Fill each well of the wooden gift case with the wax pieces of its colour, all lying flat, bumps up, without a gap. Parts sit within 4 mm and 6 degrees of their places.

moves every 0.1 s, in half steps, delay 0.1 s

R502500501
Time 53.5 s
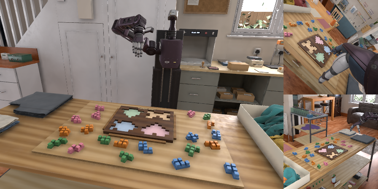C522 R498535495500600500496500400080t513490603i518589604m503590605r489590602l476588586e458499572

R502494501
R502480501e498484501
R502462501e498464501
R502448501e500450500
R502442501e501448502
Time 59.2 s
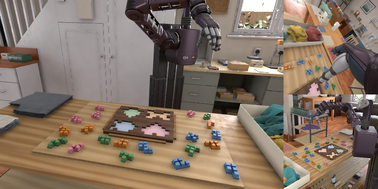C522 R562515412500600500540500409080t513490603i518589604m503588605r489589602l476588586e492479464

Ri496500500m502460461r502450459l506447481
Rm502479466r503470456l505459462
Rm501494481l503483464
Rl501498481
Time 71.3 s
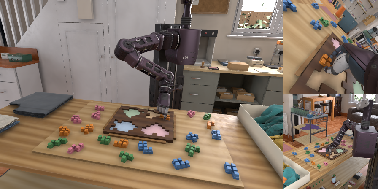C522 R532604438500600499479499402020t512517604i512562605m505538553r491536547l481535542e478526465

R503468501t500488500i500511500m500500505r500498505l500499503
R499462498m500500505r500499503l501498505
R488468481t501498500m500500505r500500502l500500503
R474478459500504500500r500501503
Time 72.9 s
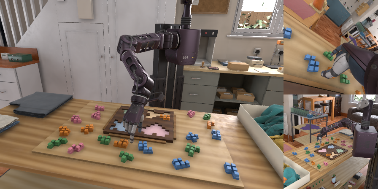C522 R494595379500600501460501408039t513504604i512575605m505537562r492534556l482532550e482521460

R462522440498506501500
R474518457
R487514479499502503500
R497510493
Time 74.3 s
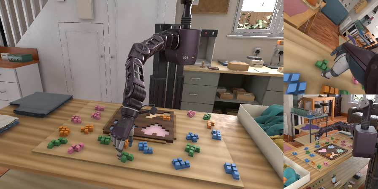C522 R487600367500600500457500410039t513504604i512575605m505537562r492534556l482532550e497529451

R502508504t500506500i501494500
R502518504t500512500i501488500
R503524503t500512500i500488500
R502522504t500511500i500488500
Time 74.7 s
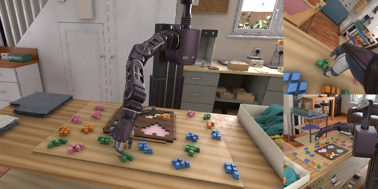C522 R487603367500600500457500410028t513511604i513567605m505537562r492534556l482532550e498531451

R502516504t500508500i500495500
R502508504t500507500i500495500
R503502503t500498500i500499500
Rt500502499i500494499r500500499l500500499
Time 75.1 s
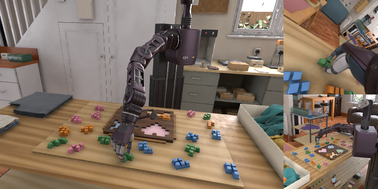C522 R487606367500600500457500410017t513519605i513560606m505537562r492534556l482532550e500533450

Rt500506498i501489497m500500497r500500497l501500498
Rt501510498i502488497
R502498504t501510498l501500498
R502494504t501512498i501489498m500500497r500500498l501500498
R502486504r500500498
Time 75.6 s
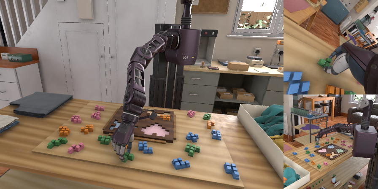C522 R487606367500600500457500410016t513518604i514557605m505537559r492534553l483532548e500534450

R502472504m500500497r500500498l500500498
R502456504m500500497r500500498l500500498e480464504
R502454514500498500500
R502464536500496500500m500500498r500500498l500501498
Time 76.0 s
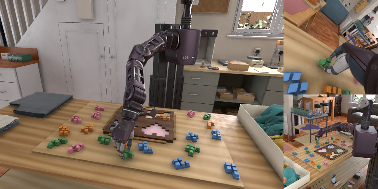C522 R487602367500600500457500410016t513519604i513557605m505537556r492533551l483533546e497530451

R501476566500494500500
R504478594500494500500m500501498r500501498
R506476614499492498500
R507474627501490497500
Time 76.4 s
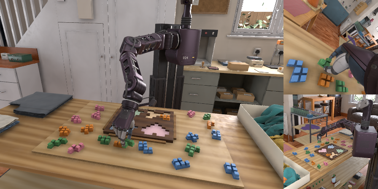C522 R487596378499600500460500408016t513519604i512557605m505537554r492534549l482533544e484522459

R505474634502490499500
R507478633502490499500
R507482633502488499500
R508486635502488499500e451504617
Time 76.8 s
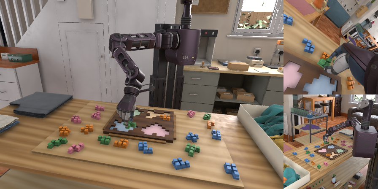C522 R488592402500600499465499406016t513519604i512557605m505538553r492534548l482533544e467520479

R506494636502488499500e460508620
R505500634502490499500e469506621
R505508634502490499500e478502621
R505514634503490501500e486494620
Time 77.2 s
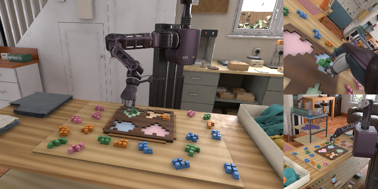C522 R489590428500600499473499404016t513519604i512557605m505538553r492534548l482533544e459521502

R506520625503490501500e496496612
R505520608502490499500
R504522583
R503520559500494500500
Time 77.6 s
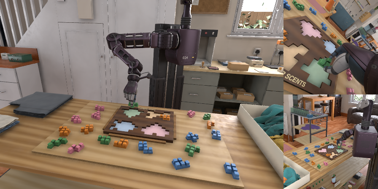C522 R490593451500600499479499402016t513519604i512557605m505538553r492534548l482533544e458520524

R504520535
R502522516
R503520503503500501500
R502514499
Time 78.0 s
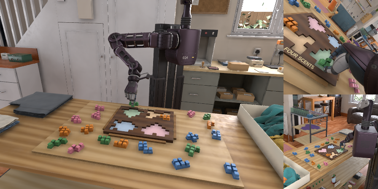C522 R490597460500600499481499402016t513519604i512557605m505538553r492534548l482533544e459521531

R502506499
hold
hold
hold
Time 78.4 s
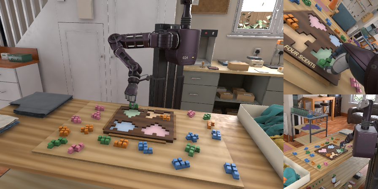C522 R490599460500600500481500402016t513519604i512557605m505538553r492534548l482533544e459522531

hold
R503500497
R502502495
hold
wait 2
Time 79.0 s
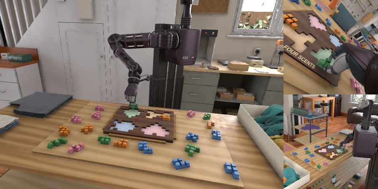C522 R490599460500600500481500402016t513519604i512557605m505538553r492534548l482533544e459522530

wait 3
Rt500511498i502488497r500501499l500501499
hold
hold
R504502498497500499500
R503506497497498497500
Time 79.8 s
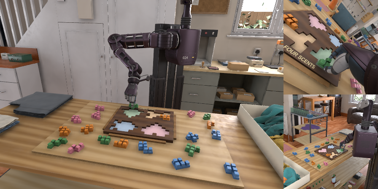C522 R490599460500600500481500402016t512518604i513557605m505538553r492535547l482534543e459522530

R503512497
R501514497
R502514499
R502512499
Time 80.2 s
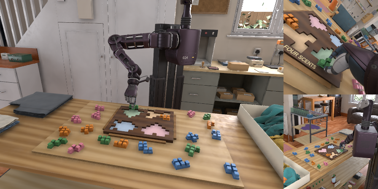C522 R490601459501600499482499402016t512518604i513557605m505538553r492535547l482534543e459524530

R503512501
R502512499
R503510501
R504506500
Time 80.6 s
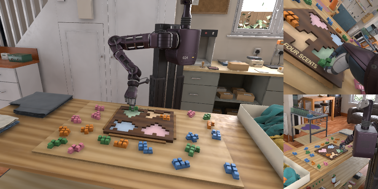C522 R490603459501600499482499402016t512519604i513557605m505538553r492535547l482534543e459525530

R504504500
R503502501
hold
hold
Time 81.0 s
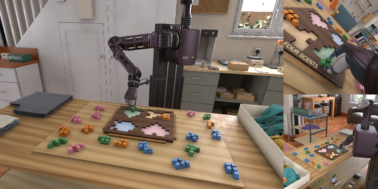C522 R490604459501600499482499402016t512519604i513557605m505538553r492535547l482534543e459526530

R502500499t501510498i501490497r499501500l500501500
R502498499t500504499i500495499
Rt500499500i500501500r500499500l500499500
R502496499t500497500i500503500r501499500l500499500
R502490499t500496500i501505500
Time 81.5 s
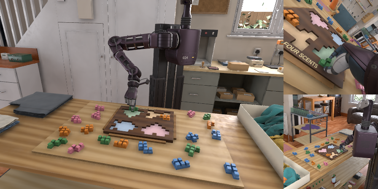C522 R490604459501600499482499402018t512518604i512558605m505538553r491536547l482535543e459526530

R502482499t500488500i500514500m500499503r500500502l500500501
R502470499t500478500i500524500m500500505r500499505l501499504
R499462498t501482500i500520500m500500505r499500504
R484466493500504500500m500500505r500500503l500499503
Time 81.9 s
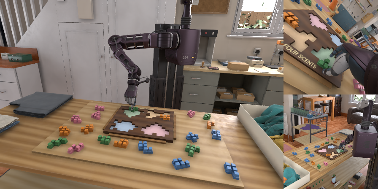C522 R490601459501600499482499402036t512506605i512572606m505537555r492534549l482534544e459523530

R461476488500510500500m500499504r500500502
R433482480500516500500t500499500m500499504r500500502l500500501
R411482474501520502500l500500501
R395482470501524502500r500500502l500500501
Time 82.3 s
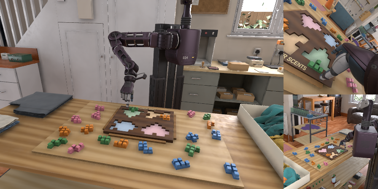C522 R483596457502600499476499403052t513495605i513584606m505537561r492534553l482533547e459518531

R387486466501526502500l500500501e498474484
R382498466501528502500l500500501e496488476
R385510467501526502500r500500501l501500502
R397520469501524502500
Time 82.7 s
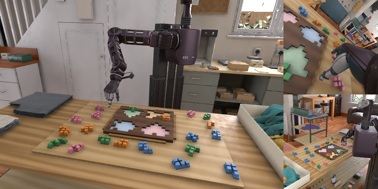C522 R461593451501600499461500408052t513495605i513584606m505537562r492534555l482533548e458512528

R416524474501520502500
R439526482501514502500
R458522487499510503500
R478516494
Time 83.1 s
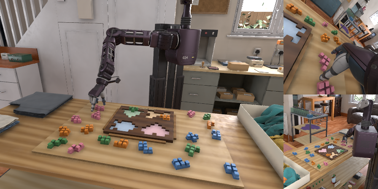C522 R444598446501600500449501414052t513495605i513584606m505537562r492534555l482533550e457513520

R495510498
hold
hold
hold
